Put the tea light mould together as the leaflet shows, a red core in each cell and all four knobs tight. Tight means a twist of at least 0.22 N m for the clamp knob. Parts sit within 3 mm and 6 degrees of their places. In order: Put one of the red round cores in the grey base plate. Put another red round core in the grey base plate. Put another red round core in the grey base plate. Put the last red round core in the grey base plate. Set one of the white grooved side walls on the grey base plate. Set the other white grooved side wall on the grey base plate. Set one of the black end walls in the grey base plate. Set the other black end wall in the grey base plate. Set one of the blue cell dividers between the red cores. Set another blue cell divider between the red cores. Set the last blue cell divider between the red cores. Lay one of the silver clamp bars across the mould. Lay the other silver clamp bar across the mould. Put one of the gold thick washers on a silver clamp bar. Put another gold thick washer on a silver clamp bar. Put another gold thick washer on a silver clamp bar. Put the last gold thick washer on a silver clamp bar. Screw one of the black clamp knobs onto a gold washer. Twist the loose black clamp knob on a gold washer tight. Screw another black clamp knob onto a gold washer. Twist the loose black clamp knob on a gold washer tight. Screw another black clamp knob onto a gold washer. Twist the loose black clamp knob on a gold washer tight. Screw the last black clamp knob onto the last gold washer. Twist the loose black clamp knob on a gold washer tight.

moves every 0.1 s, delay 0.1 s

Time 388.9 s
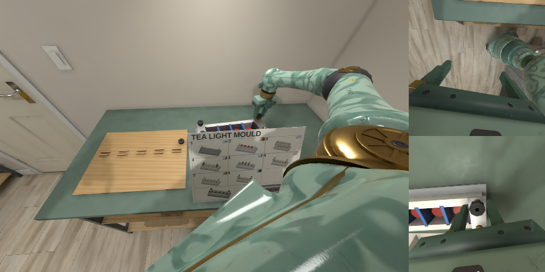C549 R576628397500600499592500540041e591546332 L396571246500600500599500487110e375531178 E463549

R499499500500447500500
R500500499500447499500
R500500500500447500500
R501500500500447500500
R500499500501447500500
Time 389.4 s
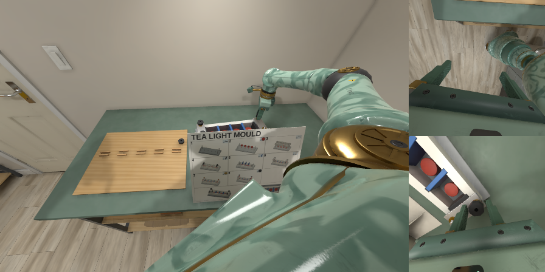C549 R576628397500600499518501598041e591546332 L396571246500600500599500487110e375531178 E463549

R500499499501446500500
R500500499500446500500
R500500500500447500500
R500500500501447500500e500498501
R501499500501447500500
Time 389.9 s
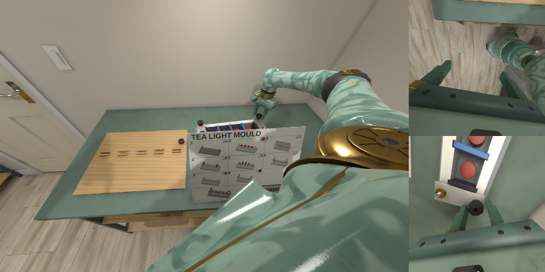C549 R576628397500600499428501570041e591547331 L396571246500600500599500487110e375531178 E463549

R500499500500447500500
R501500499500447500500
R500500500500447500500
R500500500501450500500
R500500500501468500500
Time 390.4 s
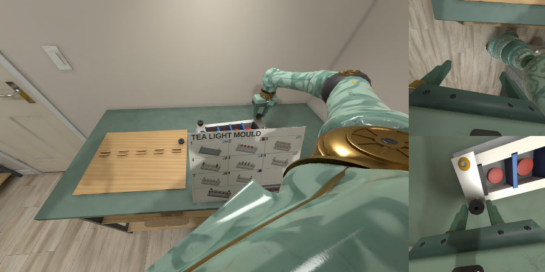C549 R576628397501600499402500480041e591548331 L396571246500600500599500487110e375531178 E463549

hold
R500500499
hold
R500500500500500500460
R500500500500500500460
R500500500500500500463
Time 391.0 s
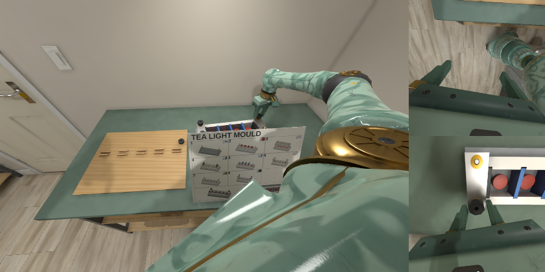C549 R576628397501600500408500461036e591548331 L396571246500600500599500487110e375531178 E463549

hold
R500500499500504500500
R500500499500522500500
R500500499499541500500
R500500499499551500500
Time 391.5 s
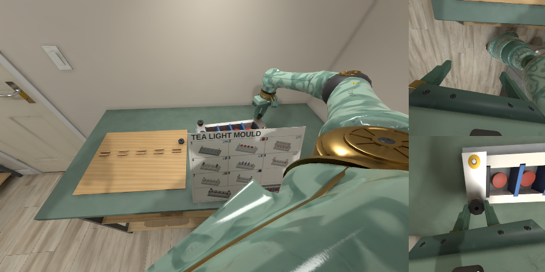C549 R576628397501600500403501474030e591548331 L396571246500600500599500487110e375531178 E463549

R499499499500553500500e499496502
R499499499500554500500
R499499499499554501500
R498499499500553501500
R498499500500553501500
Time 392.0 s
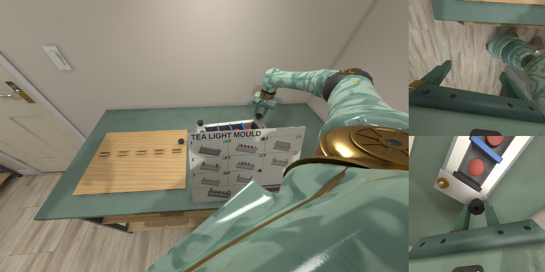C549 R576628397501600500424501565030e591547331 L396571246500600500599500487110e375531178 E463549

R498499500500553501500
R497499500500553501500
R497499501500553501500e498495501
R497499501500554501500
R497499501500554501500
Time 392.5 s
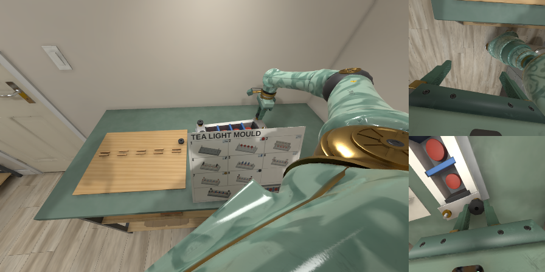C549 R576628397501600500511500599030e591546331 L396571246500600500599500487110e375531178 E463549

R497499502500553501500
R497499502500553501500
R498499503500554501500
R498499503501554501500
R498499503501553501500
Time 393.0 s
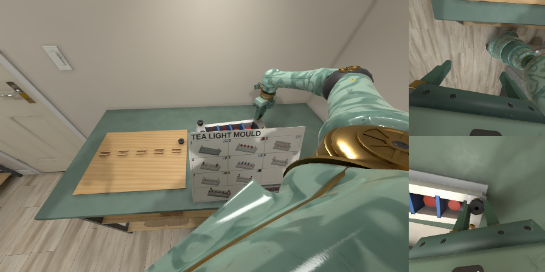C549 R576628396501600499589499546030e591546332 L396571246500600500599500487110e375531179 E463549

R498499503501553501500e498496503
R499499504501554501500
R499499504501554500500
R499499504501553500500
R500499503501553500500
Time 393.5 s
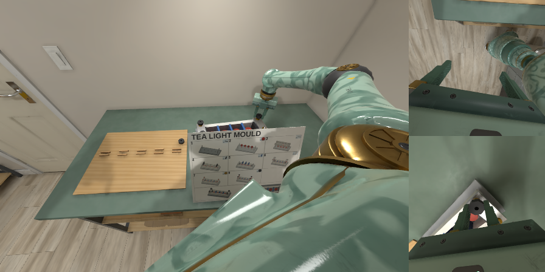C549 R576629396501600499588499452030e590544333 L396571246500600500599500487110e375531179 E463549

R500499503501554500500
R500499503501554500500
R501499503500553500500e497497502
R501499502500553500500
R501499502500550500500
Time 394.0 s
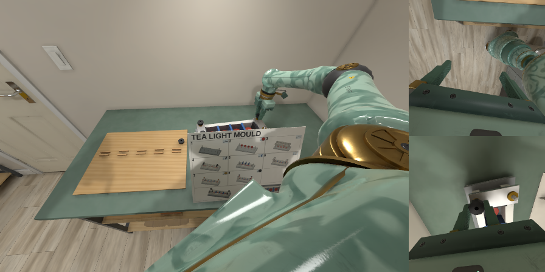C549 R576628397500600499509499400030e590544333 L396571246500600500599500487110e375531179 E463549

R501499501500532500500
R501499501500512500500
hold
hold
R501499501500500500511
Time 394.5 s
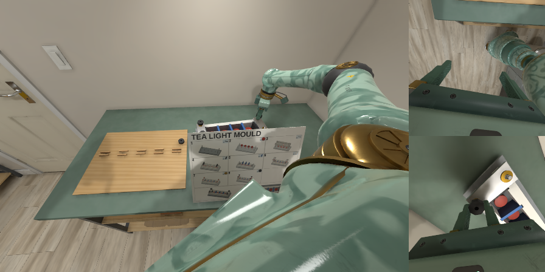C549 R576628397500600499462500408030e590543333 L396571246500600500599500487110e375531178 E463549

hold
hold
hold
R500499499500488500500
R500499499500467500500
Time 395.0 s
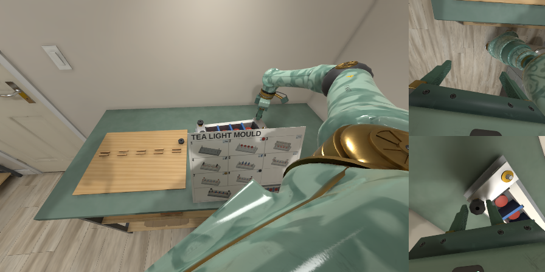C549 R576628397500600499462500408041e589543333 L396571246500600500599500487110e375531178 E463549

R500500500501452500500
R501500500501447500500e500499501
R501499499500447500500
R500499500500447500500
R500500500500447500500
